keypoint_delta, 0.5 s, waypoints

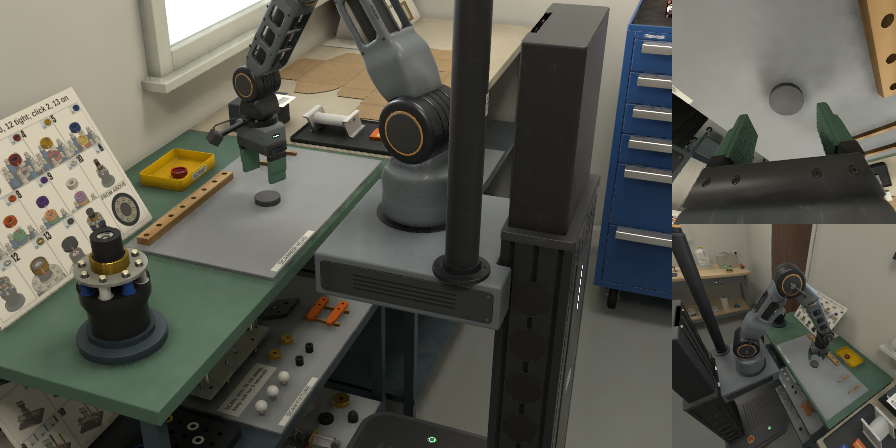R -167 723 1591, 1 100 -1, -67 1 74, 74. Base. Camera 1626, -1 47 88, 100 3 0

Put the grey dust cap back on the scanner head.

R502559505500500500501500501 B500500500
